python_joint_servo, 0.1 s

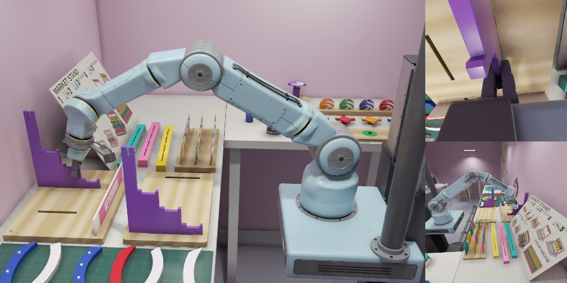R joints -7 51 -10 69 -4 53 -19, 750 20 890, 26 0 -97, 1 -100 1, 8. Torso joints 466. Base. Camera 308 1057 1498, 6 -90 -44, -100 -6 0
arm.servo_j([-0.122, 0.898, -0.177, 1.196, -0.070, 0.933, -0.336])
arm.gripper.move(0.008)
torso.move(0.466)
base.move(0.000, 0.000, 0.000)

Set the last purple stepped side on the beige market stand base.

arm.servo_j([-0.122, 0.892, -0.178, 1.191, -0.075, 0.945, -0.339])
arm.gripper.move(0.000)
